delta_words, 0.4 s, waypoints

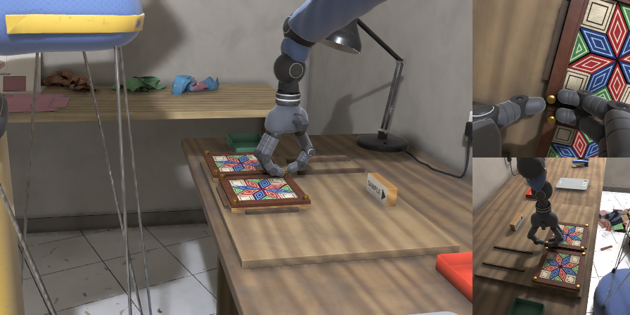R 133 452 1304, 0 100 -1, -93 0 -38, 16, tips 0 -20 159, 15 18 160, -15 18 160. Camera 497, 1 30 95, 100 -3 0

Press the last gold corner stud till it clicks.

R left 2 up 10 near 2 tipaway 0 open 1t500500500i500500500m500500500
